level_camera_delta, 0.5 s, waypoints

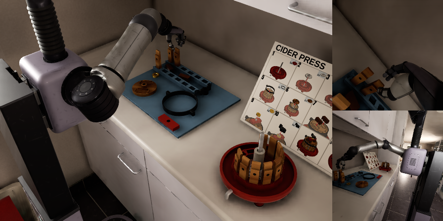R -6 745 1360, 9 99 6, 78 -11 62, 25, tips 12 20 104, 20 59 105, 6 58 105, -9 34 55. Base. Camera 868, -4 63 78, 100 7 0

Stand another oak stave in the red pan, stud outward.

R500536499500500500489t501505500i500493500m500494500r500500500 B500500500
